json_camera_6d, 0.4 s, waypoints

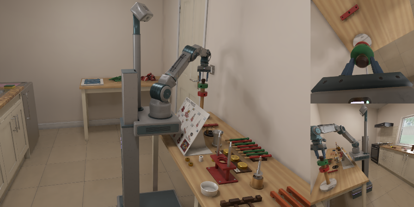R 414 -202 2163, -1 96 29, -97 -7 22, 48. Base. Camera 760, 1 -96 -29
{"arm": {"position": [0.414, -0.202, 2.163], "rotation": [-0.228, 0.277, -0.934, -0.974, -0.074, 0.215], "gripper": 0.048}, "base": [0.000, 0.000, 0.000]}

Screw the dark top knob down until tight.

{"arm": {"position": [0.414, -0.202, 2.163], "rotation": [0.661, 0.221, -0.717, -0.750, 0.182, -0.635], "gripper": 0.048}, "base": [0.000, 0.000, 0.001]}
